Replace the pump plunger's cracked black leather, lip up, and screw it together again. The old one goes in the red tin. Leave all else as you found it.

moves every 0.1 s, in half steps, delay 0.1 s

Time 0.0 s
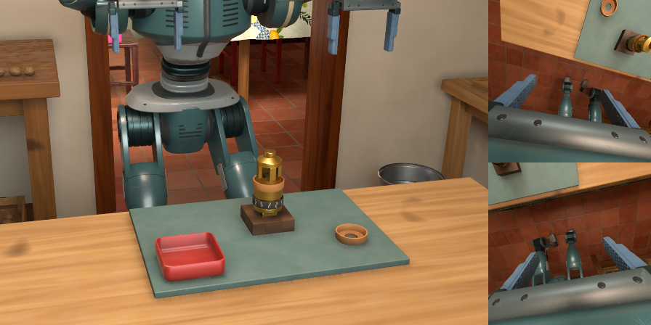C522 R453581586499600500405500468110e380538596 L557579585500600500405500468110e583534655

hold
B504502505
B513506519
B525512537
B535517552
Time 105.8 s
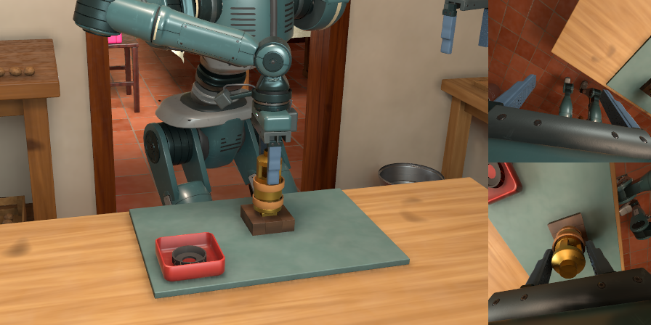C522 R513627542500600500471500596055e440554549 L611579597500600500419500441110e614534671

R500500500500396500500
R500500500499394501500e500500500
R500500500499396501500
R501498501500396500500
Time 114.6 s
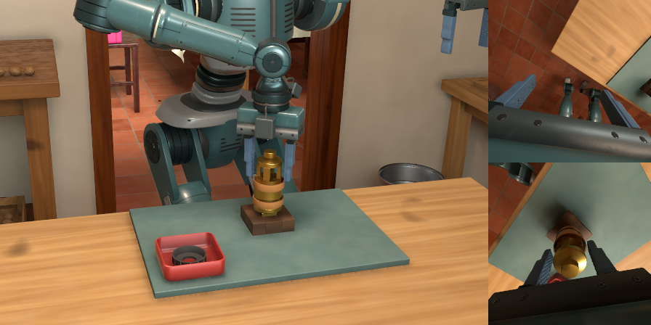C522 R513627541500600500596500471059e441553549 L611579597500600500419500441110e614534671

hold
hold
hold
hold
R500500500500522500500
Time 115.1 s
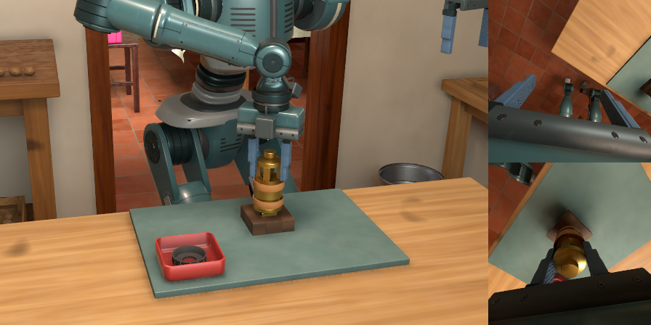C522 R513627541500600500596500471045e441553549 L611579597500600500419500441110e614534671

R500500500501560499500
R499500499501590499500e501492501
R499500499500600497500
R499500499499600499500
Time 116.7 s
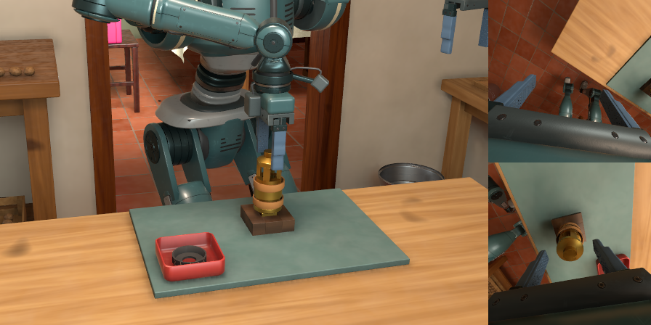C522 R513617542500600500530500404082e440549550 L611579597500600500419500441110e614534671

R482408525500482500500
R471424540500482500500
R465444548500482500500
R469464544501482501500
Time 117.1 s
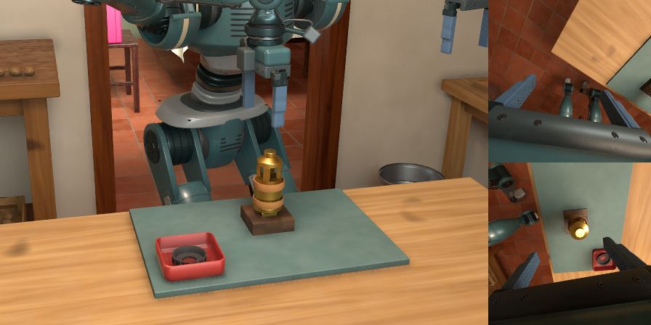C522 R508599548500600499543499410110e434542553 L611579597500600500419500441110e614534671

R477480531501484501500
R488492516500490500500
R497500506500496500500
R500502500
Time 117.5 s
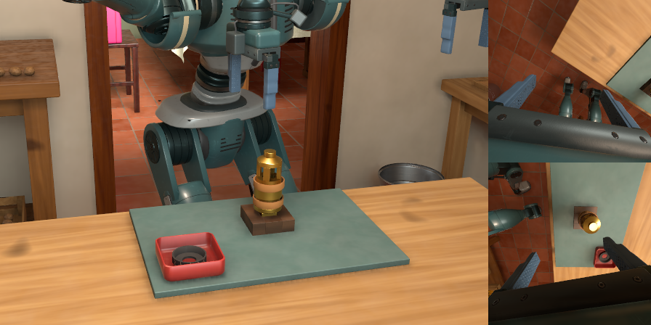C522 R504595554500600499551499414110e429541555 L611579597500600500419500441110e614534671

hold
R500500500
hold
hold
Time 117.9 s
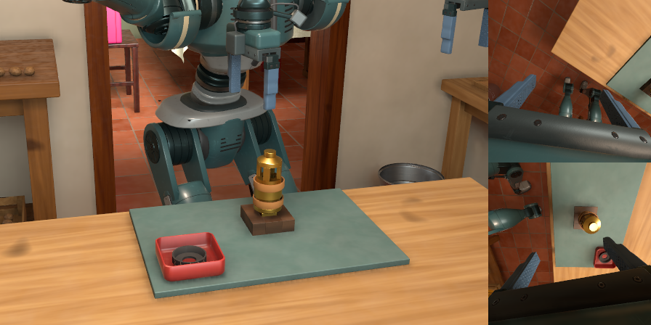C522 R504595553500600500552500414110e429541555 L611579597500600500419500441110e614534671

hold
hold
hold
hold
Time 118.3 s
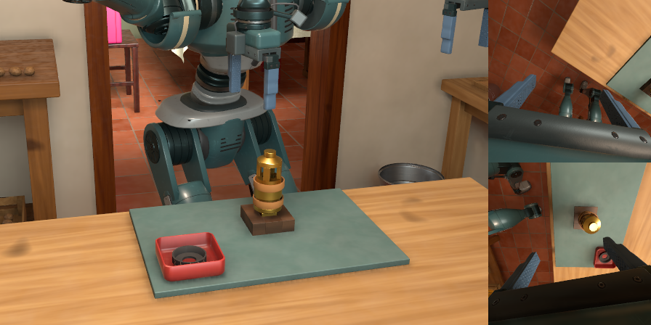C522 R504595553500600500552500414110e429541555 L611579597500600500419500441110e614534671

done
